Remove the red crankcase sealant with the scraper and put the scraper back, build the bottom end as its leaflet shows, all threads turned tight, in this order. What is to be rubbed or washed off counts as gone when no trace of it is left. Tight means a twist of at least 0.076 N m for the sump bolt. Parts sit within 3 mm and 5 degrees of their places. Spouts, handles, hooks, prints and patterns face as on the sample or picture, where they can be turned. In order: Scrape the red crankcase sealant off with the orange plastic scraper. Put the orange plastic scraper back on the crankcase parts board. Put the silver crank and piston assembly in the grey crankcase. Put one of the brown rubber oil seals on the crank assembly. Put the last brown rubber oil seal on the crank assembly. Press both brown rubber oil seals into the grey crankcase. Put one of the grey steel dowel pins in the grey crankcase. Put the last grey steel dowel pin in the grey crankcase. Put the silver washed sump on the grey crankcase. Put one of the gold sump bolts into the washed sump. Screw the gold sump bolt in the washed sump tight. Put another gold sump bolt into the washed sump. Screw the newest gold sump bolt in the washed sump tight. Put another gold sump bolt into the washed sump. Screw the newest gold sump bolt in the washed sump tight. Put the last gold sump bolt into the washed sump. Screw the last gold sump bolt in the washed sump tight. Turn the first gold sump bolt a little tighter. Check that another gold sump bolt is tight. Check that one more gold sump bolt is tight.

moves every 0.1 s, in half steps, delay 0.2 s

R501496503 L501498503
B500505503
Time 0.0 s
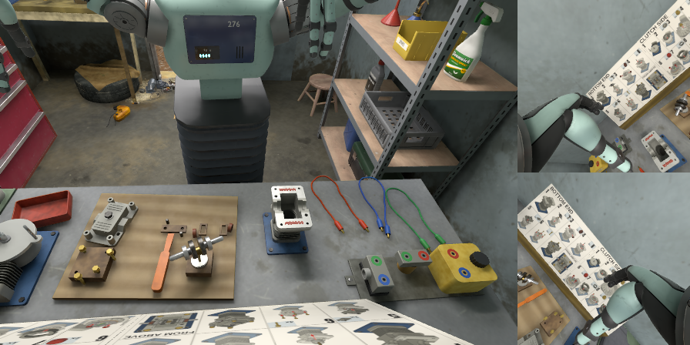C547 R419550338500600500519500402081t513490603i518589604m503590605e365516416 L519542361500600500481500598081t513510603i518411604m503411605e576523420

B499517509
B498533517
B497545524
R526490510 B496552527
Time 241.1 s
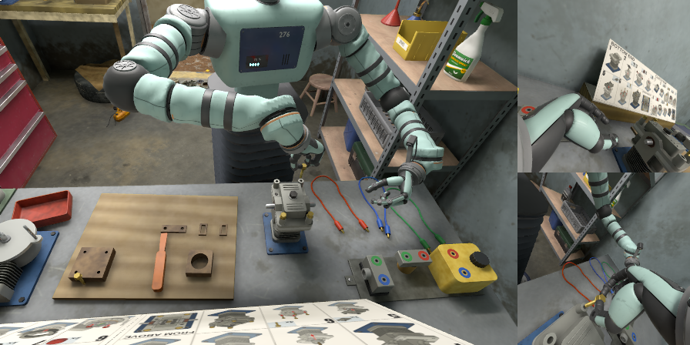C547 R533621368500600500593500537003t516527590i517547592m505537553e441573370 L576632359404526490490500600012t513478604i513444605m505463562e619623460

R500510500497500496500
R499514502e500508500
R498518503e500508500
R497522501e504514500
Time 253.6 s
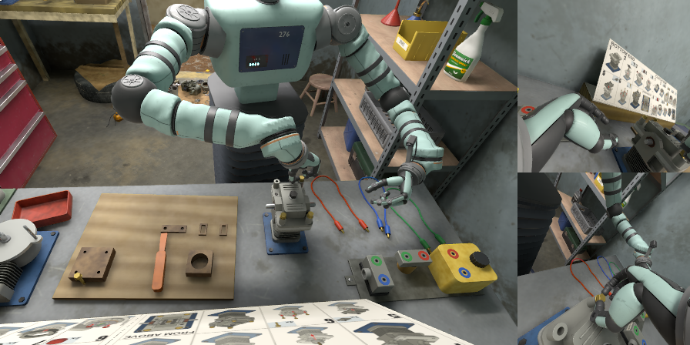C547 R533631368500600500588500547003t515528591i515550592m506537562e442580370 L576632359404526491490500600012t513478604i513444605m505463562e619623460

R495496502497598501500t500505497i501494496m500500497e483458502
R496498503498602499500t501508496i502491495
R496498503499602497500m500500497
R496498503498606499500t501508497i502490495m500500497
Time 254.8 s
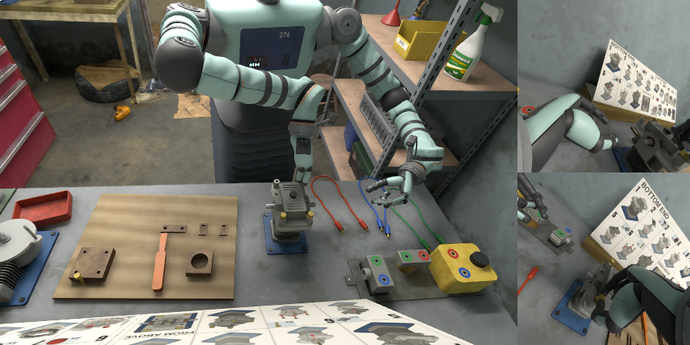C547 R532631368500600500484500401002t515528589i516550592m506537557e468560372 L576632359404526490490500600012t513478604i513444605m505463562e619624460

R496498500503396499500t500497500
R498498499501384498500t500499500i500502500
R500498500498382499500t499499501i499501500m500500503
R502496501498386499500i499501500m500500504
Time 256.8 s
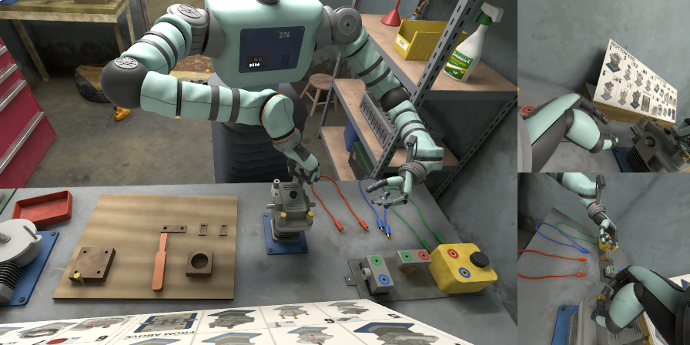C547 R532631368499600501566501425001t515529589i515550592m505537557e445570369 L576632359404526490490500600012t513478604i513444605m505463562e619624460

R498498503497610501500t500504498i501494497m500500499
R500496504497596501500t500501500i500499500m500500501
R498496503499572502500t500499500i500501500
R498496503499536502500t501498500i500502500
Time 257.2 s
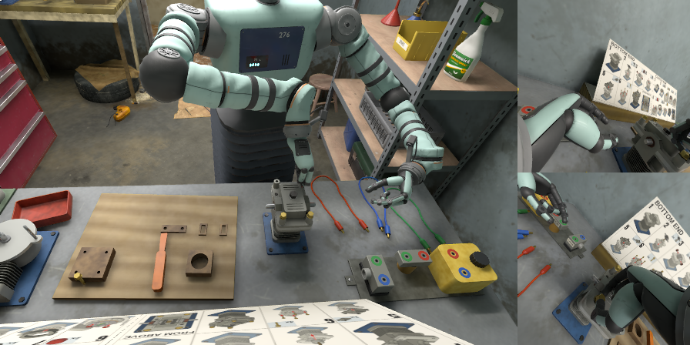C547 R532631368501600501499501400002t515529590i515549592m505537555e466562371 L576632359404526490490500600012t513478604i513444605m505463562e619624460

Rt501498500i500503500m500500501
Rt500497500i499503499
Rt500498500
R497498501500484500500i499502500m500500503
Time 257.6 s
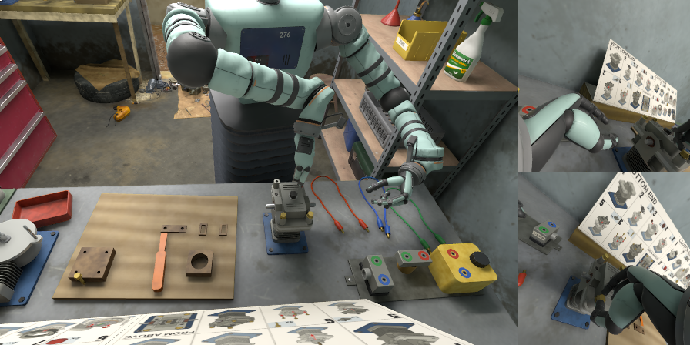C547 R532631368500600500475500403005t516527590i515552592m505537557e471559373 L576632359404526490490500600012t513478604i513444605m505463562e619624460

R498498499500452500500t500499500i500501500m500500504
R498498499500420500500t499499501m500500504
R496498500500398500500
R496498500500388500500m500500502
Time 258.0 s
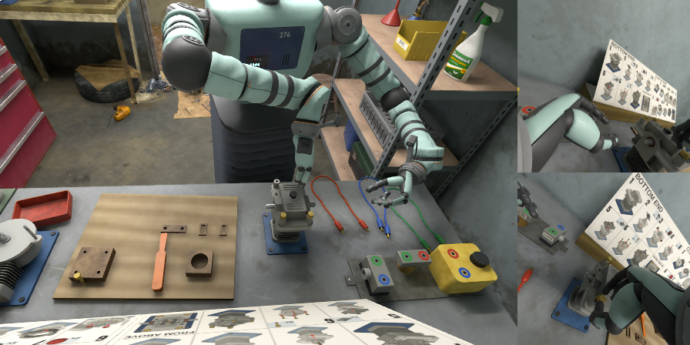C547 R532631368500600500500500400008t515525590i515554592m505537560e461565370 L577632359404526490490500600012t513478604i513444605m505463562e619624460

R497498501501384498500
R500496500501384498500
R502496501501386498500
R502496501501392498500
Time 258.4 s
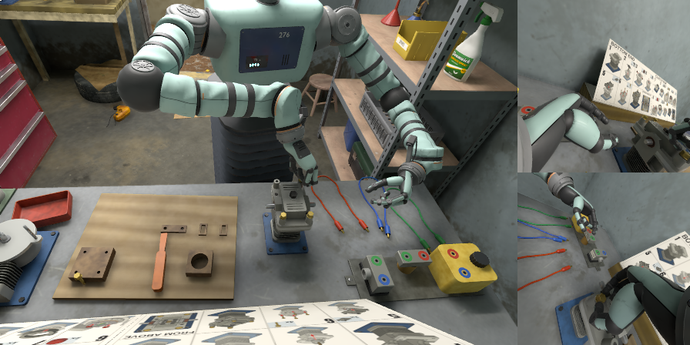C547 R532631368498600500575502434008t515524591i515554592m505536562e441574370 L576632359404526490490500600012t513478604i513444605m505463562e619624460

R503496499502396497500
R503496499502400497500t500502500i500498500
R502496501501406498500t500505500i500495500
R501496503501420498500
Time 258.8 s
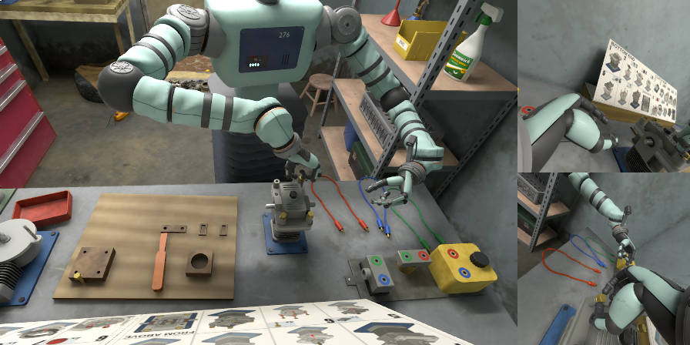C547 R532631368499600500600501509008t514524591i515554592m505536562e439576370 L576632359404526490490500600012t513478604i513444605m505463562e619624460

R500496504501478498500i501495500
R498496503500544500500t500499500i500500499
R495496502499582502500t500500498i500497498m500500499
R495498502498598499500t501505496i501494496m500500497
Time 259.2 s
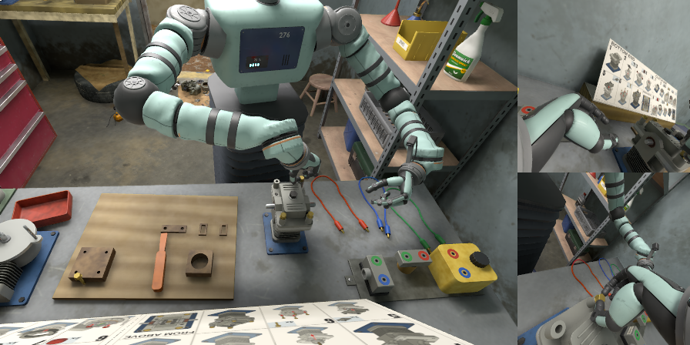C547 R533631368499600500594501534003t514528591i515550592m505536562e440578370 L576632359404526491490500600012t513478604i513444605m505463562e619624460

R496498503498600499500t501508495i502490495
R496496503500600500500t501507497m500500497
R496496503498604499500t501507497i502490495m500500497
R497496505498612499500i502490495
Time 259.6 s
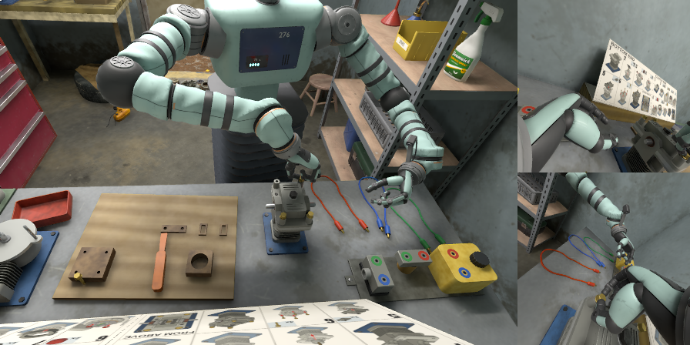C547 R532631368498600501592502461002t515529589i515550591m505537559e439570370 L576632359404526490490500600012t513478604i513444605m505463562e619624460

R497496505498616499500m500500497
R497498505497618501500
R500498504497612501500t500505498i501494497m500500499
R500496504497598501500t500501500i500499500m500500501
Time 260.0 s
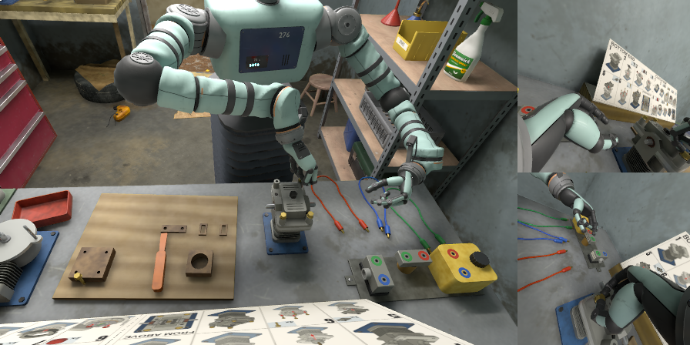C547 R532631368500600501540501408002t515529589i516549592m505537556e456566369 L576632359404526490490500600012t513478604i513444605m505463562e619624460

R498496503499562502500t500499500i499501500
R499496502498492503500t500498500i499502500
R497498501501434503500t501497500i500503500m500500501
R496498500502402501500t500497500
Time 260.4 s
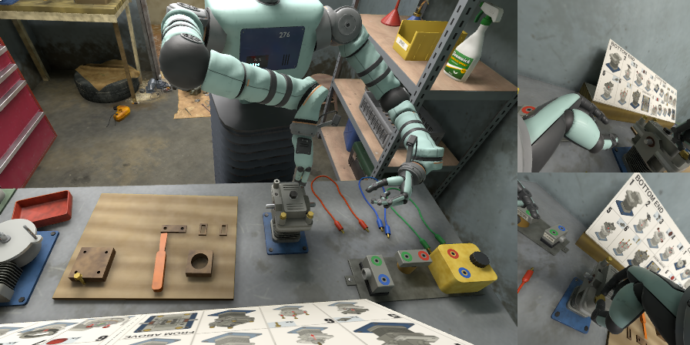C547 R532631368500600500491500400003t515528589i515551592m505537557e467561371 L577632359404525490490500600012t513478604i513444605m505463562e619624460

R496498500500388500500t500499500
R497498501500382500500t500499501i500502500m500500502
R500498500501382498500m500500503
R500498500501390498500t500499501m500500504
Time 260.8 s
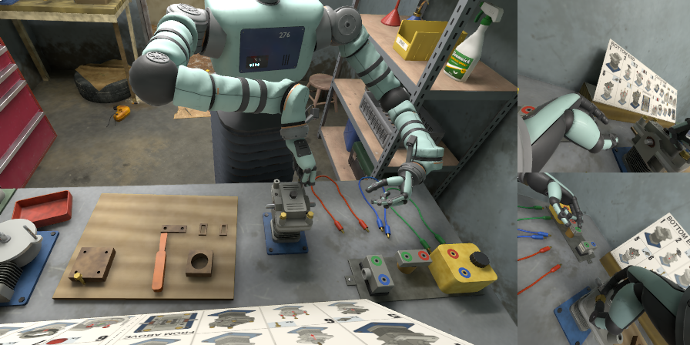C547 R532631368498600500565501424007t515526589i515553592m505537558e446571369 L576632359404526490490500600012t513478604i513444605m505463562e619624460

R500496500501396498500i499501499
R503496499501396498500
R503496499502398497500t500501500i500499500m500500501e509546500
R502496501502404497500t500505500i501495500
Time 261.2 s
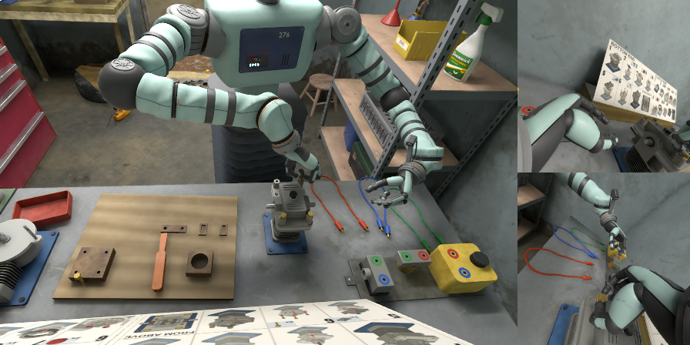C547 R532631368498600499600502496008t515525590i515555591m505537562e438573370 L576632359404526490490500600012t513478604i513444605m505463562e619624460

R501496503501412498500
R500496504501466498500i500495500
R498498503500534500500t500499500i499500500
R496498503497578501500t500500499i500498499
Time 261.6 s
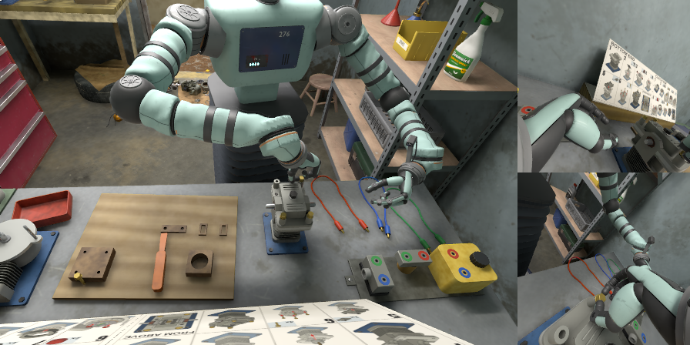C547 R533631368500600500588500547003t515528591i515550592m505536562e443581370 L576632359404526491490500600012t513478604i513444605m505463562e619623460

R496498503498596499500t500504497i501494497m500500498
R496496503498600499500t501508495i502491495m500500497e493468501
R496496503500600500500
R496496503501604498500t501508497i502489495m500500497
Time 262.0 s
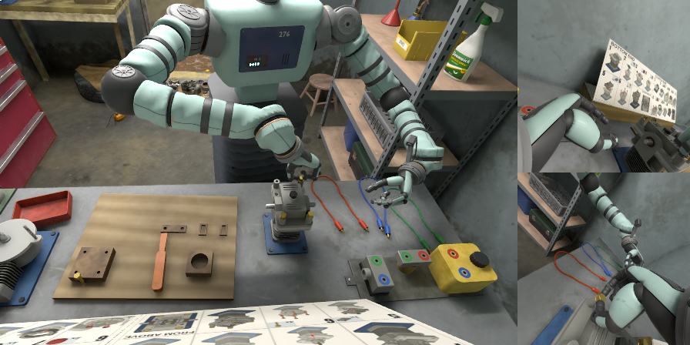C547 R532631368499600500598501483002t514529589i515550592m506537561e438573370 L576632359404526490490500600012t513478604i513444605m505463562e619623460

R498496503498610499500m500500497
R497496505497614501500
R497498505497618501500m500500497
R498498503497614501500t500506498i501493496m500500499
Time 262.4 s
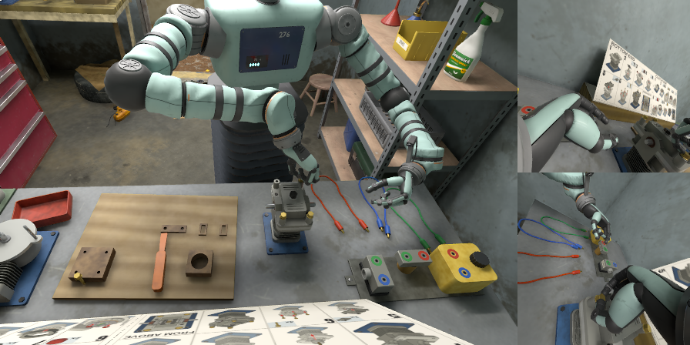C547 R532631368500600501563501422001t515529590i515549592m506537557e448571369 L576632359404526490490500600012t513478604i513444605m505463562e619623460

R498498503497600501500t500502499i500498499m500500501
R498496503499582502500t500499500i500501500
R499496502499546502500t500498500i500502500
R499496502499514502500t501498500i500502500
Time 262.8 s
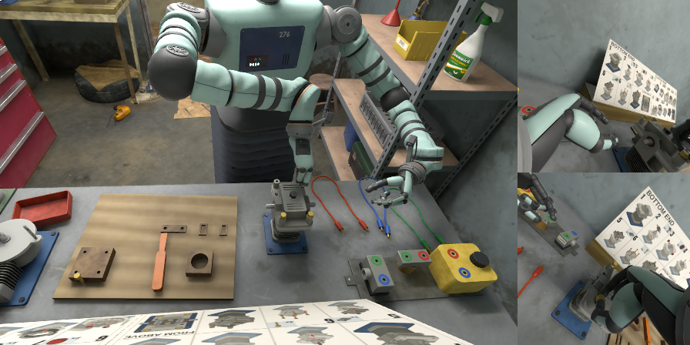C547 R532631368501600500482500402002t515528590i515550592m506536557e468562372 L576632359404526490490500600012t513478604i513444605m505463562e619623460

R496498503t501497500i500503500
Rt500497501
Rt500498500
Rt499500500i500502500m500500502
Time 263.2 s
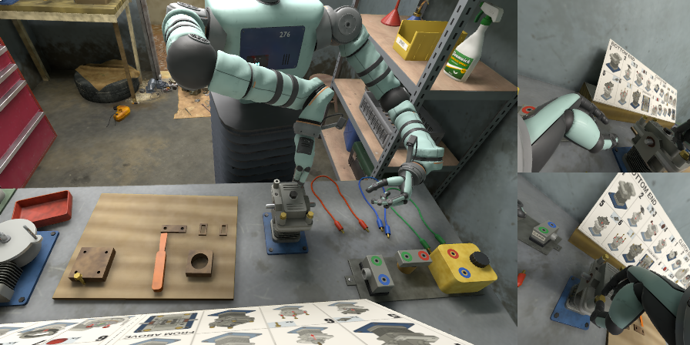C547 R532631368500600499476500403007t515525590i515553592m506537557e471560372 L576632359404526490490500600012t513478604i513444605m505463562e619623460

R499496502500478500500m500500503
R497496501502444501500i500501499m500500504
R496498500502416501500
R496500500501396498500e395554487
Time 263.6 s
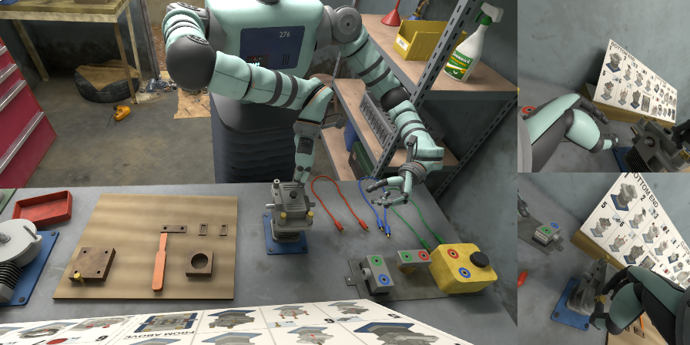C547 R532631368500600500488500401008t514525590i515554592m506536559e465563371 L577632359404526490490500600012t513478604i513444605m505463562e619623460

R497498501501386498500t500499500m500500501
R498498499501382498500
R500498500501386498500
R500496500501392498500
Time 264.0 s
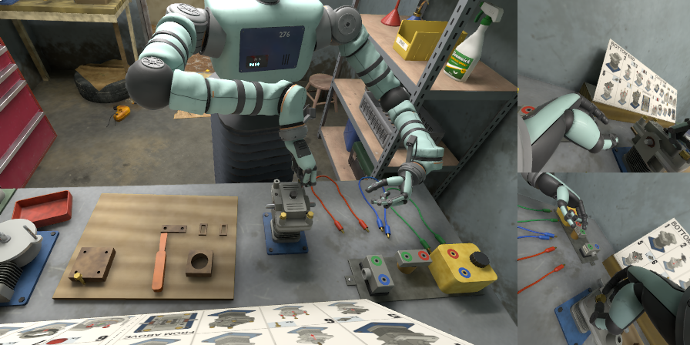C547 R532631368498600501571502429008t514525590i515554591m506536562e444573369 L576632359404526490490500600012t513478604i513444605m505463562e619623460

R502496501501396498500
R503496499502398497500
R502496501502400497500t501502500i500498500
R501496503502406497500t500505500i500495500
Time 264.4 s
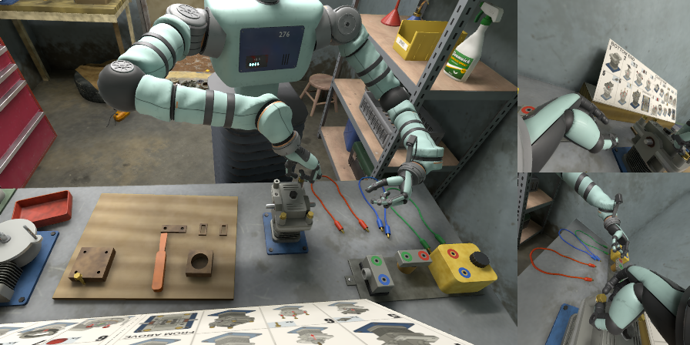C547 R532631368498600500600502501009t514524590i515555591m506536562e438574370 L576632359404526490490500600012t513478604i513444605m505463562e619623460

R501496503501424498500
R501496503500486500500i500495500
R499498502500552500500t500499500i500495500
R495498502498586499500t500497500i500499500
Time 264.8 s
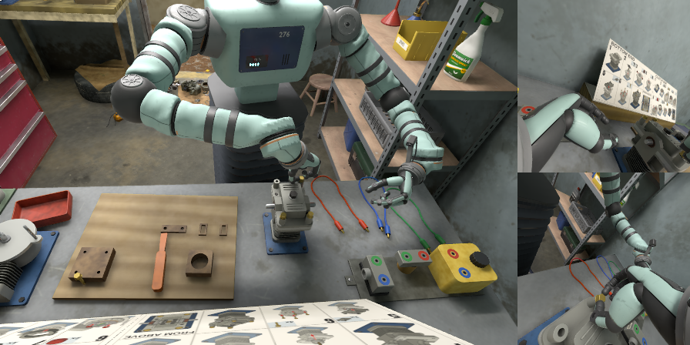C547 R533631368500600500587500548003t514528590i515551592m506536562e442580370 L576632359404526490490500600012t513478604i513444605m505463562e619623460

R494496503498596499500t501502498i501497498m500500499
R495498504500600500500t501506497i501493496m500500497
R496498503500602500500t501509496i502490494
R496498503498606499500t501507497m500500497
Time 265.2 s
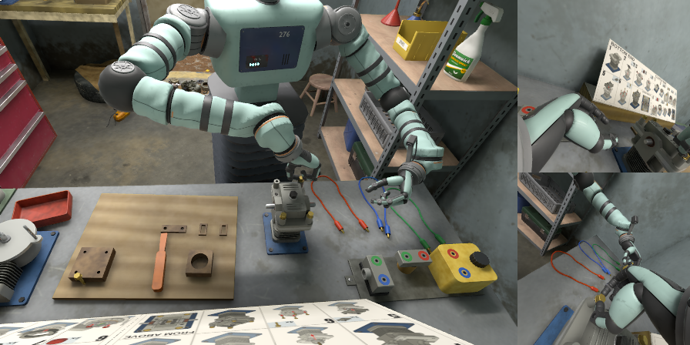C547 R532631368499600500597501477003t515528589i515550592m506536561e438570370 L576632359404526490490500600012t513478604i513444605m505463562e619623460

R496498503498612499500t501508497i502489494m500500497
R496498503498616499500
R498498503497618501500m500500497
R498498503496610503500t500504498i501494497m500500499
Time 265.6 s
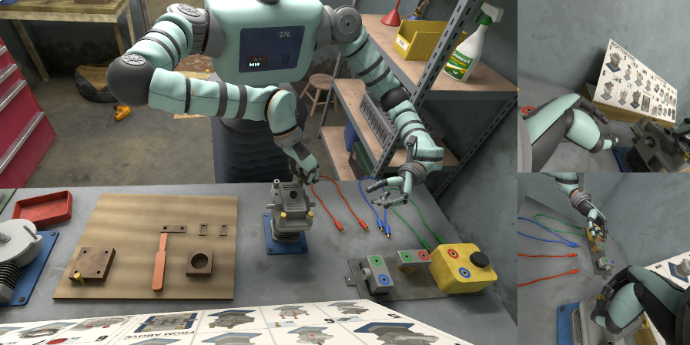C547 R532631368500600501548501412002t516529589i515549592m506537557e450568369 L576632359404526490490500600012t513478604i513444605m505463562e619623460

R498498503499596502500t500501500i500499500m500500501
R498496503499556502500t500499500i500501500m500500502
R499496502499488502500t500498500i500502500
R497498501500430500500t500497500i500503499
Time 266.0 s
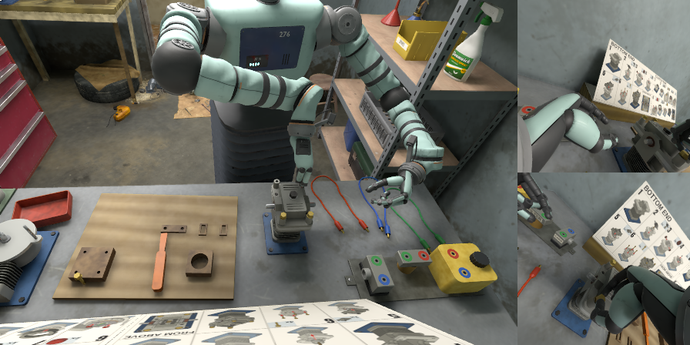C547 R532631368501600501486501401002t515528589i515550592m506536557e468560372 L576632359404526490490500600012t513478604i513444605m505463562e619623460

R496500500500398500500
R496498500500386500500t500499500
R498496499500382500500i500502500m500500502e401534502
R500496500499384497500t500500501m500500503
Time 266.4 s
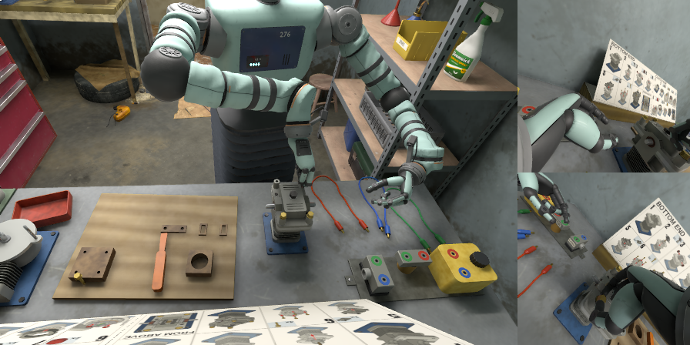C547 R532631368499600501539501408006t515526589i515552591m506537558e450570369 L576632359404526490490500600012t513478604i513444605m505463562e619623460

R502498501499392497500t499499501
R502498501501396498500m500500502
R503496499501398498500m500500502e495518502
R501494498501398498500t500501500i500499500e512550500
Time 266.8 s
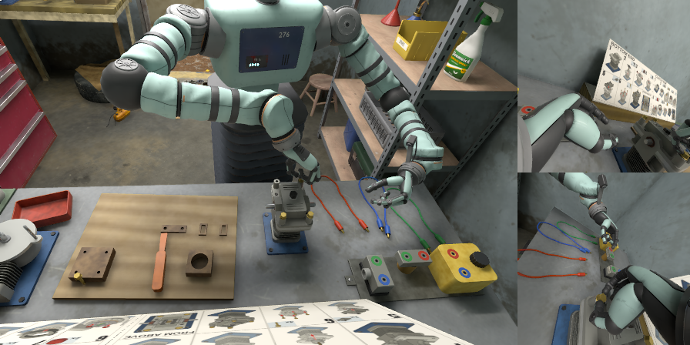C547 R532631368498600500595502469007t515525590i515554591m506536560e438572370 L576632359404526490490500600012t513478604i513444605m505463562e619623460

R501496503502404497500t500504500i500495500
R500496504502416497500
R501496503501472498500i500495500
R499496502500540500500i500499500
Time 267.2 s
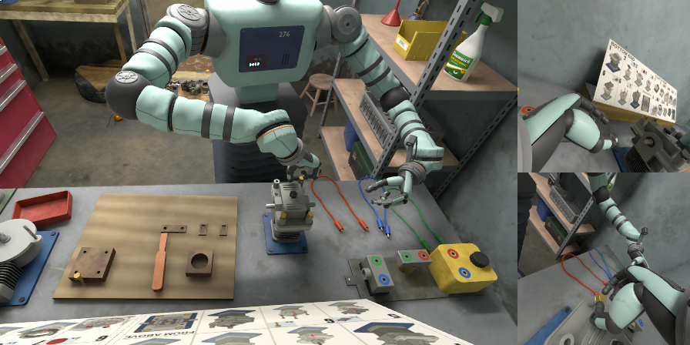C547 R533631368500600500592500540005t515527590i515552592m506536562e442581370 L576632359404526490490500600012t513478604i513444605m505463562e619623460

R496498503499580502500t500500499i500498498
R495498502499596502500t500504498i501495497m500500498
R496496503498600499500t501507496i502491495m500500497
R498496503498602499500
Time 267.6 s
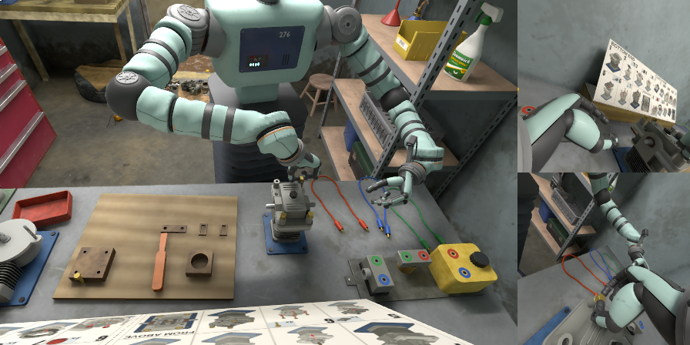C547 R532631368499600500600501499002t514528589i515550591m506536562e438574370 L576632359404526490490500600012t513478604i513444605m505463562e619623460

R496498503498604499500t502508497i502490495m500500497
R497498505498610499500m500500497
R497496505498614499500t501508497
R498496503499616502500m500500497
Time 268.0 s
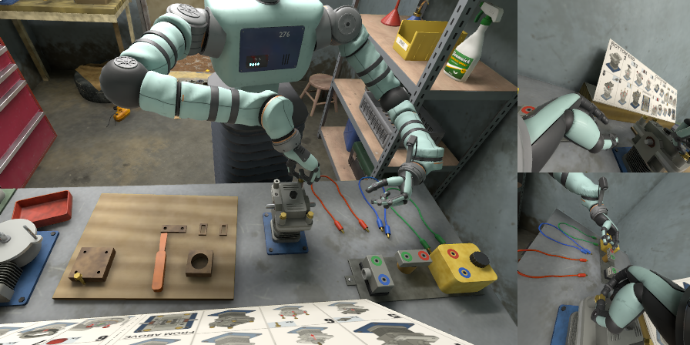C547 R532631368499600501577501436002t515529589i516549591m506537558e444571370 L576632359404526491490500600012t513478604i513444605m505463562e619623460

R500498504499612502500t500505498i501493497m500500499
R500498504497600501500t500501499i500499499m500500501
R500496504496578503500t500499500i500501500
R499496502498542503500i500502500
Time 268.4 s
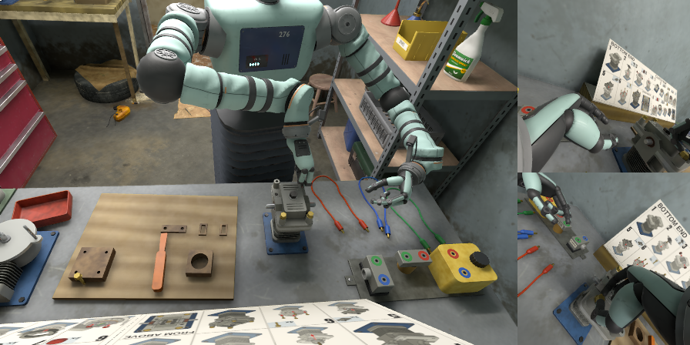C547 R532631368501600501494501400002t515529590i516549592m506537556e465563371 L576632359404526490490500600012t513478604i513444605m505463562e619623460

Rt501498500i500502500
Rt501497501i500503500
Rt500497500
R496498503500500500500
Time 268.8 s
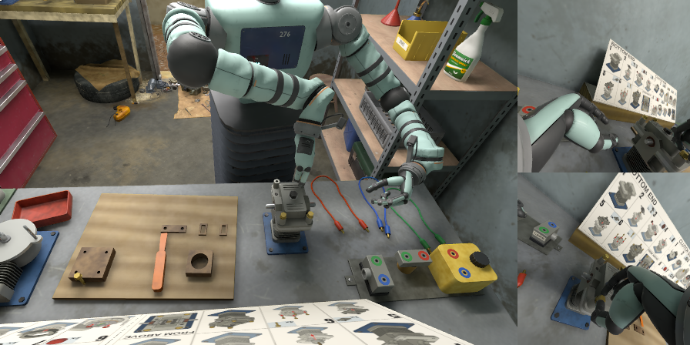C547 R532631368500600500476500403005t515527590i516552592m506537557e471560373 L576632359404526490490500600012t513478604i513444605m505463562e619623460

Rt499500500i499501500m500500502
R499498502500476500500i499501500m500500503
R499498502500440500500t500500501m500500504
R497498501503412499500
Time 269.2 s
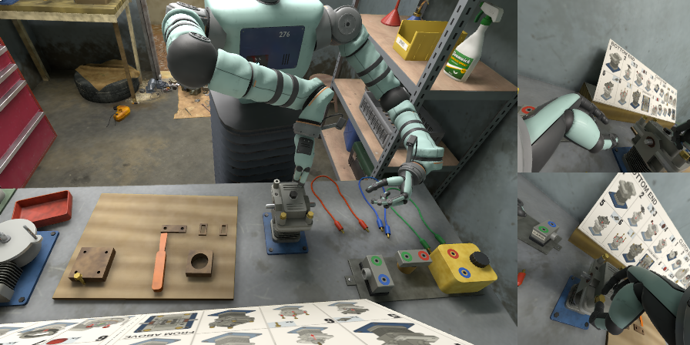C547 R532631368500600500483500402007t515525590i515554592m506536559e469561372 L577632359404526490490500600012t513478604i513444605m505463562e619623460

R496498500503394499500
R496498500501386498500
R498496499499382497500
R500496500499386497500
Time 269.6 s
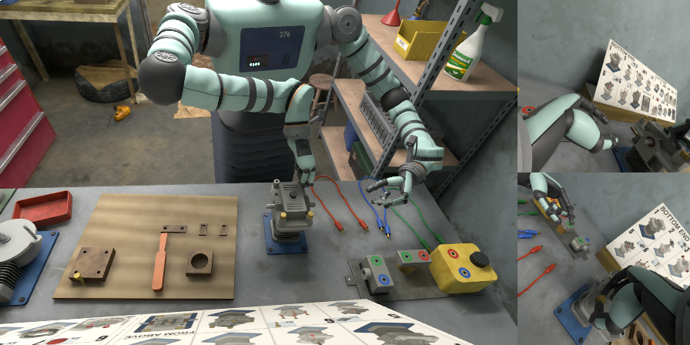C547 R532631368499600501545502411008t515525591i515554592m506536562e448572369 L576632359404526490490500600012t513478604i513444605m505463562e619623460

R502496501501392498500m500500501
R502496501501396498500
R503496499502398497500
R503496499502402497500t500503500i500496500
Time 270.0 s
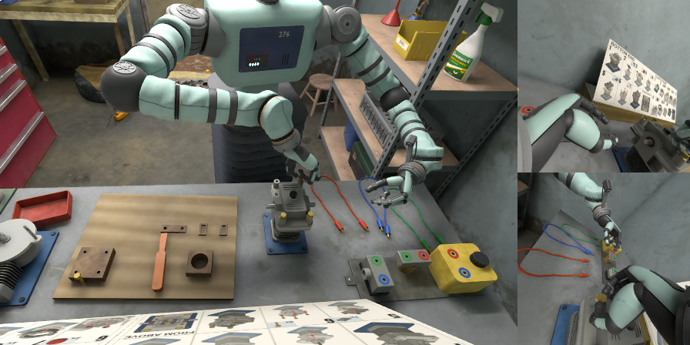C547 R532631368498600500599502484008t515525591i515554592m506536562e438574370 L576632359404526490490500600012t513478604i513444605m505463562e619623460

R501496503501408498500t500505500i500495500
R500496504501428498500t500504500i501495500
R501496503501492498500i501494500
R497498501500556500500t500499499i501498499
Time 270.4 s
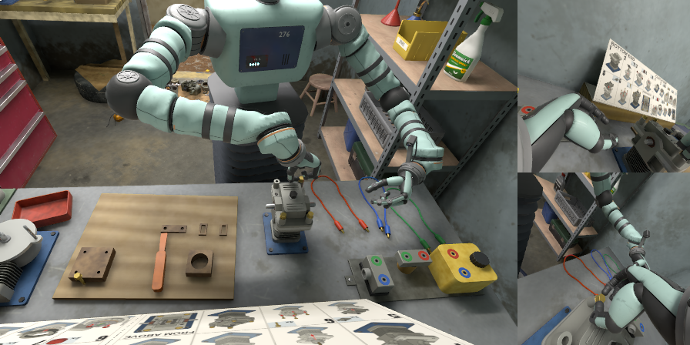C547 R533631368500600500588500548003t515528591i515550592m506536562e443580370 L576632359404526490490500600012t513478604i513444605m505463562e619623460

R495496502497586501500t500503497i501496497m500500498
R495496502498594499500t501507495i501492494m500500497
R496498503500598500500t501508496i501491494
R496498503500600500500t501508497i502489495m500500497
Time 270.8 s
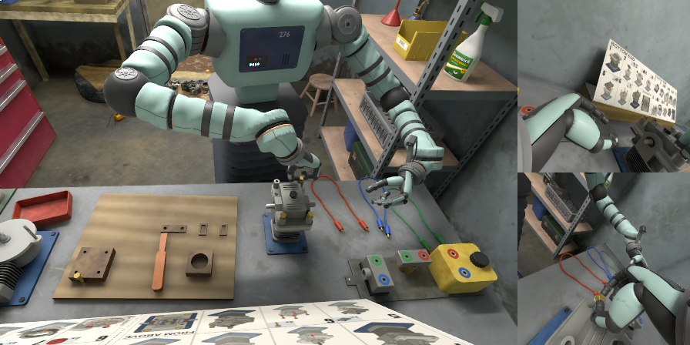C547 R533631368499600500600501504002t515528590i516550592m506537562e438572370 L576632359404526490490500600012t513478604i513444605m505463562e619623460

R495498504498604499500m500500497
R497498505498612499500i502489494
R497498505498616499500m500500497
R498498503498618499500
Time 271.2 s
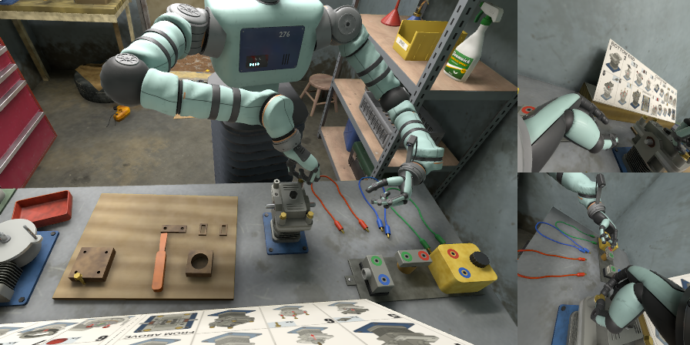C547 R532631368499600501566501425001t515529589i517549592m506537557e445569369 L576632359404526490490500600012t513478604i513444605m505463562e619623460

R498496503497612501500t500504499i501494497m500500499
R498496503496598503500t500501500i501499500m500500501
R498496503497556501500t500499500i501501500m500500502
R499498502499486502500t500498500i501502500
